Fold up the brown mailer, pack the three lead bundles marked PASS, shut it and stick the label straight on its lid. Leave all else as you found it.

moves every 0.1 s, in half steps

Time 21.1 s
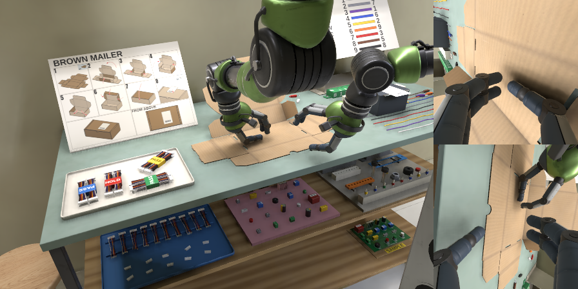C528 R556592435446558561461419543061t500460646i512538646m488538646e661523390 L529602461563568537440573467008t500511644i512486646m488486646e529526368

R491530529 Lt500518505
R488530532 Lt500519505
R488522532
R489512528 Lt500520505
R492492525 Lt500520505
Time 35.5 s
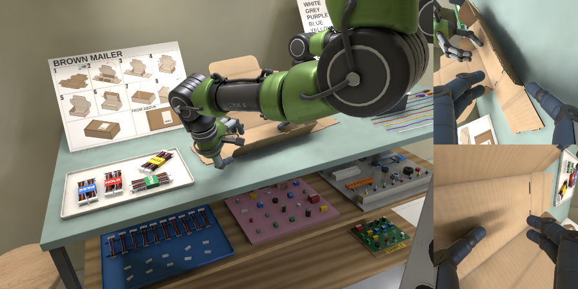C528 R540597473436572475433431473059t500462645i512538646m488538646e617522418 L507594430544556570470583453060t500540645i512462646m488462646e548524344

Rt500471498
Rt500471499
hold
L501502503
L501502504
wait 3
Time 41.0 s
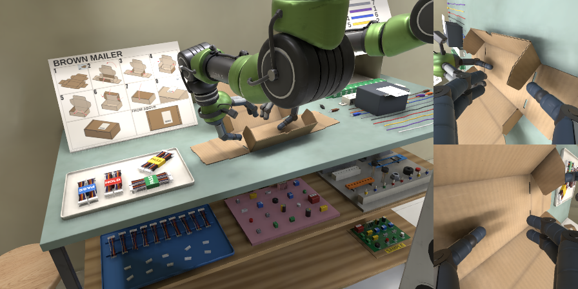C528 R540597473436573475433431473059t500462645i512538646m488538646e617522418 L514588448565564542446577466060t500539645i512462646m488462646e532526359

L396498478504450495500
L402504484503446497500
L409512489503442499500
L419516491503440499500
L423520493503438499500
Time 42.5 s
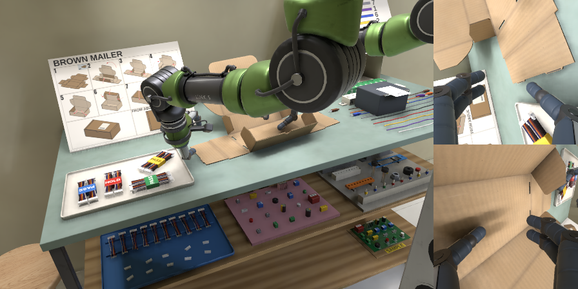C528 R540597473436573475433431473059t500462645i512538646m488538646e617522418 L480593444519558579486581443060t500539645i512462646m488462646e535526356

L513538510
L519530512
L521508513
L516482509
L518468508
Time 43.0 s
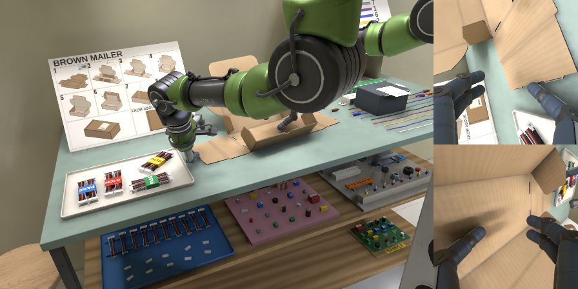C528 R540597473436573475432431473059t500462645i512538646m488538646e617522418 L482595446518559579486581443062t500541645i512462646m488462646e535526355

L520458508
L526458510
L532460512t500496500
L537466516t500496501
L541472517t500496501
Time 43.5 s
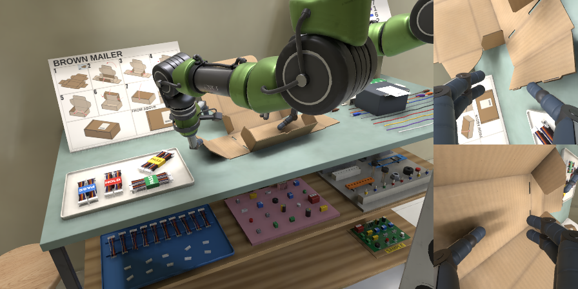C528 R540597473436573475432431473060t500461645i512538646m488538646e617522418 L486586447518559579485580443060t500539645i512462646m488462646e537526353

L542480519t500497501
L542488521
L534496519
L521500513t500503500
Lt500505500
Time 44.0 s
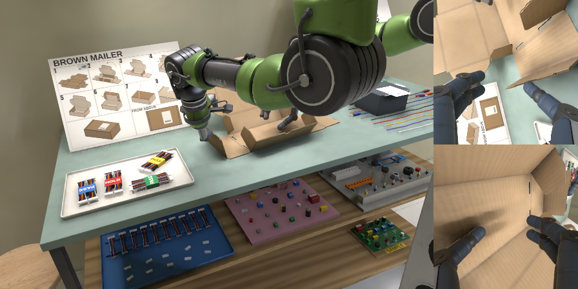C528 R540597473436573475433431473059t500462645i512538646m488538646e617522418 L492584450518559579486581443056t500535645i512462646m488462646e538526351

hold
Lt500505500
hold
hold
Lt500501501
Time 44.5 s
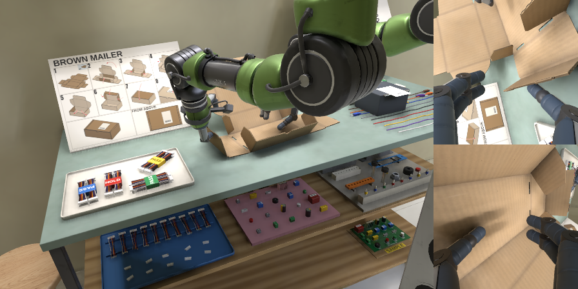C528 R540597473436573475433431473060t500462645i512538646m488538646e617522418 L492584450519559579486581443062t500541646i512462646m488462646e539526350

hold
hold
L487504496t500499500
L457510482
L437530474t500498499
L432558470
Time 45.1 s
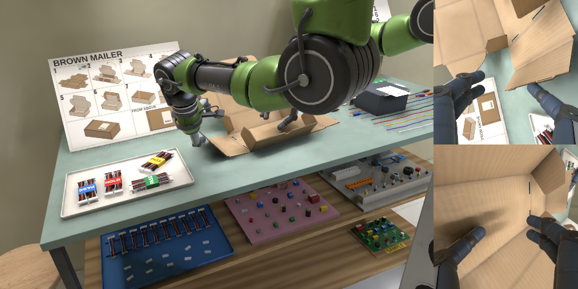C528 R540597473436573475433431473060t500462645i512538646m488538646e617522418 L487585448519558579486581443061t500540646i512462646m488462646e538526352

L446566477
L471548487
L489522496
hold
hold
hold
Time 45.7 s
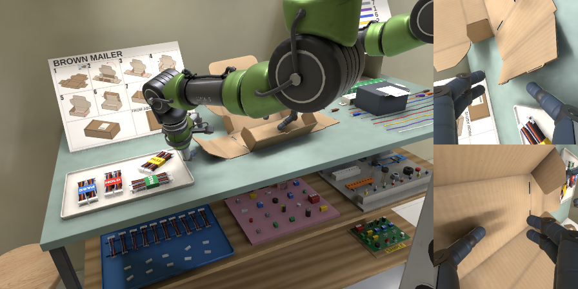C528 R540597473436573475433431473060t500462645i512538646m488538646e617522418 L480594444519558579486581443060t500539645i512462646m488462646e535526356

L509512505t500492500i500508500m500508500
L517524505t500497500i500502500m500502500
L531524510t500489498i500508499m500508499
L540514512503502499500t500495500i500505500m500505500
L544492514503512499500
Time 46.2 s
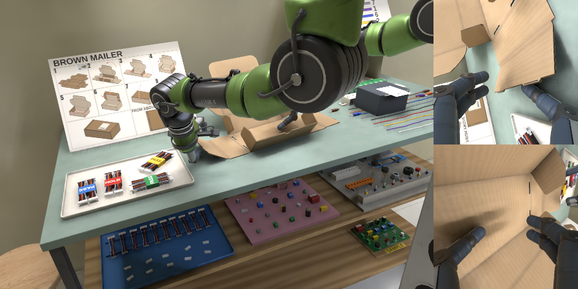C528 R540597473436573475433431473060t500462645i512538646m488538646e617522418 L484597446519558579486581443044t500530644i512469646m488469646e536526355

L544470514503522499500t500497500i500503500m500503500
L544452514500532500500t500488497i500509498m500509498
L545444516500538500500t500497500i500502500m500502500
L548444519500536500500t500503501i500499501m500499501
L552448520500530500500t500507502
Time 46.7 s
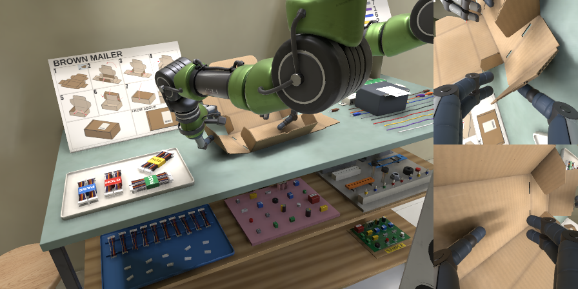C528 R540597473436573475433431473060t500461645i512538646m488538646e617522418 L494588448535558574475582448035t500526645i512474646m488474646e536526354

L555454524501522498500t500505501
L559460527501516498500
L562466530501518498500
L566472531501522498500
L569480534501528498500t500500501
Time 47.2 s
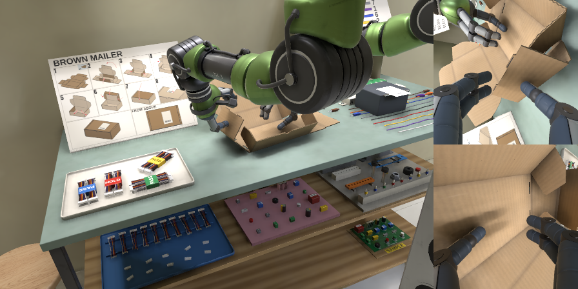C528 R540597473436573475433431473060t500461645i512538646m488538646e617522418 L506579453546557568467582453041t500530645i512472647m488472647e535526354

L573486535500530500500
L578494539500530500500
L577500536500530500500t500501500
L556502528501522498500
L531502516
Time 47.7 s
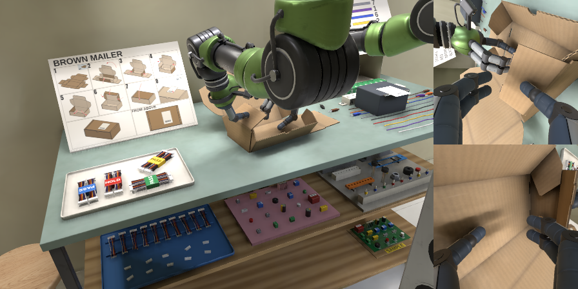C528 R540597473436573475433431473060t500462645i512538646m488538646e617522418 L521578460559558557458582460040t500530646i512472647m488472647e532526358

hold
hold
hold
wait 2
Lt500500499
hold
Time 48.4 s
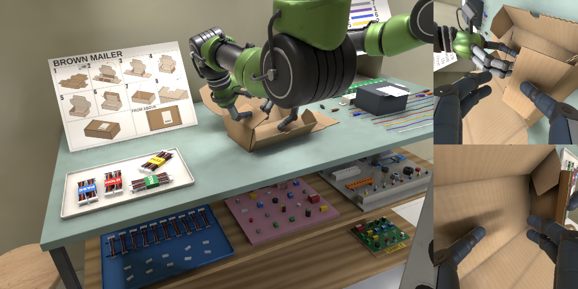C528 R540597473436573475433431473060t500462645i512538646m488538646e617522418 L523578460560557556458582461040t500530646i512472647m488472647e532526358

hold
Lt500500501
Lt500500501
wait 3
L499496502497500501500
R505514497 L492474500494502505500
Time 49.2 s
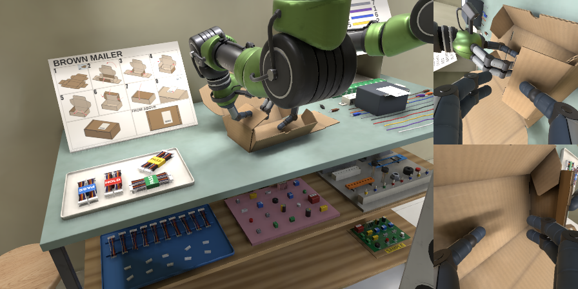C528 R540597473436573475433431473060t500461645i512538646m488538646e617522418 L522577460560558556458582461040t500529646i512472647m488472647e532526358

R507502498 L483450495490504512500t500501500
R511476499 L484430497490510520500
R518448502 L499426502489516528500
R530418503t500478496 L531450516489520536500
R538398506497502501500t500496498 L559486527490522539500
